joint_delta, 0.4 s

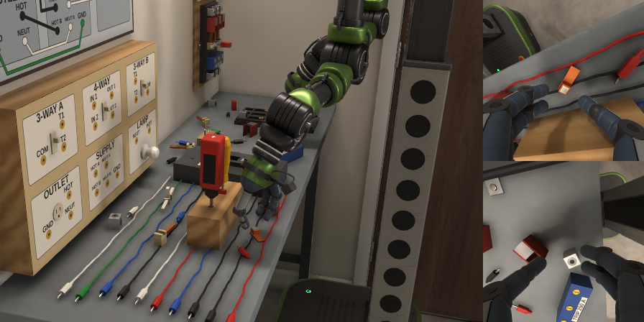R joints -75 -23 113 -41 -83 -97, 219 -4 921, 3 0 -100, -100 9 -3, 43, tips 0 -31 145, 12 30 147, -12 29 147. L joints 78 -6 95 20 -60 161, 207 573 895, 9 -17 -98, 49 86 -11, 37, tips 0 28 146, 12 -27 147, -12 -27 147. Torso joints 799. Base. Camera -35 1703 1492, 22 -90 -38, -97 -25 4

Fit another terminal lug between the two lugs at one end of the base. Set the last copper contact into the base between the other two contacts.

R510505475570640323501t500500500i500500500m500500500 L500500501500501500501t500500500i500500500m500500500 B500500500
